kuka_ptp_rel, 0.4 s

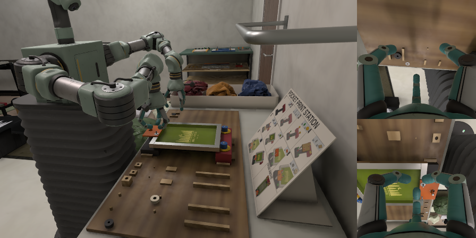R joints 81 25 -81 122 -137 123 83, 388 -64 149, 0 0 -100, -87 49 0, 26, tips 0 -21 132, 18 11 132, -18 11 132. L joints 109 63 -124 125 -118 84 -19, 384 320 106, 0 0 -100, 58 -82 1, 97, tips 0 61 147, 47 -27 147, -47 -27 147. Torso joints 328. Base. Camera 661 -829 521, -21 90 -39, 98 21 -6

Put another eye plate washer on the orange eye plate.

R: PTP_REL {A1 1.23, A2 12.82, A3 -1.13, A4 -3.13, A5 2.71, A6 -3.97, A7 -13.38}
R: GRIP(26.6)
L: PTP_REL {A1 -5.82, A2 7.23, A3 0.27, A4 5.56, A5 -8.01, A6 -0.20, A7 11.07}
L: GRIP(64.9)
L: SET_thumb({thumb_x 0.0, thumb_y -11.4, thumb_z 0.0})
L: SET_index({index_x -11.5, index_y 7.2, index_z -9.3})
L: SET_middle({middle_x 11.5, middle_y 7.3, middle_z -9.3})
